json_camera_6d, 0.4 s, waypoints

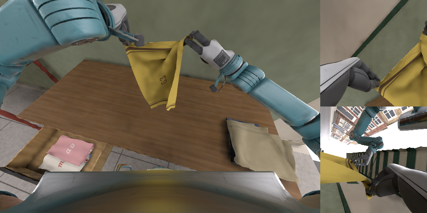R 97 -218 350, -56 -72 41, -60 1 -80, 0, tips 18 42 125, 22 53 126, 3 44 122. L -108 -215 351, 0 9 100, 0 100 -9, 0, tips 15 -44 124, 22 -50 126, 4 -46 125. Base. Head 0 55. Camera 1441, 0 -57 -82
{"right": {"position": [0.097, -0.218, 0.350], "rotation": [-0.570, 0.691, 0.444, -0.605, 0.013, -0.796], "gripper": 0.000, "thumb": [0.018, 0.042, 0.125], "index": [0.022, 0.053, 0.126], "middle": [0.003, 0.044, 0.122]}, "left": {"position": [-0.108, -0.215, 0.351], "rotation": [1.000, -0.003, 0.003, 0.003, 0.996, -0.090], "gripper": 0.000, "thumb": [0.015, -0.044, 0.124], "index": [0.022, -0.050, 0.126], "middle": [0.004, -0.046, 0.125]}, "base": [0.000, 0.000, 0.000], "head": [-0.001, 0.959]}

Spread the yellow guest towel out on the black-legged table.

{"right": {"position": [0.099, -0.215, 0.346], "rotation": [-0.570, 0.689, 0.447, -0.605, 0.015, -0.796], "gripper": 0.000, "thumb": [0.021, 0.082, 0.103], "index": [0.017, 0.022, 0.110], "middle": [0.005, 0.038, 0.118]}, "left": {"position": [-0.107, -0.213, 0.347], "rotation": [1.000, -0.001, 0.006, 0.002, 0.996, -0.086], "gripper": 0.000, "thumb": [0.020, -0.079, 0.104], "index": [0.018, -0.023, 0.111], "middle": [0.005, -0.034, 0.118]}, "base": [-0.092, -0.038, 0.002], "head": [-0.001, 0.959]}
